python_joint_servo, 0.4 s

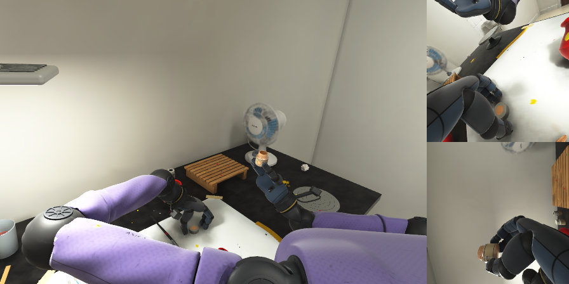R joints 87 -3 -90 83 91 45 100, 526 202 994, -27 53 80, 89 46 -1, 23, tips 14 16 106, 26 54 108, 7 54 108. L joints -35 98 43 110 114 -47 -40, 516 372 765, 0 0 -100, -57 82 0, 46, tips 16 -9 105, 26 -71 106, 7 -71 106. Torso joints 130. Camera -95 322 1307, 92 2 -39, 4 -100 6
right.servo_j([1.524, -0.045, -1.578, 1.450, 1.596, 0.794, 1.745])
right.gripper.move(0.023)
right.move_thumb(0.014, 0.016, 0.106)
right.move_index(0.026, 0.054, 0.108)
right.move_middle(0.007, 0.054, 0.108)
left.servo_j([-0.607, 1.714, 0.751, 1.927, 1.991, -0.826, -0.692])
left.gripper.move(0.046)
left.move_thumb(0.016, -0.009, 0.105)
left.move_index(0.026, -0.071, 0.106)
left.move_middle(0.007, -0.071, 0.106)
torso.move(0.130)

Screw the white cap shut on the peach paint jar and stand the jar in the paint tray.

right.gripper.move(0.008)
right.move_thumb(0.019, 0.040, 0.099)
right.move_index(0.026, 0.037, 0.100)
right.move_middle(0.007, 0.042, 0.103)
left.servo_j([-0.608, 1.714, 0.751, 1.926, 1.992, -0.825, -0.693])
left.gripper.move(0.033)
left.move_thumb(0.016, -0.015, 0.105)
left.move_index(0.026, -0.064, 0.106)
left.move_middle(0.007, -0.064, 0.106)
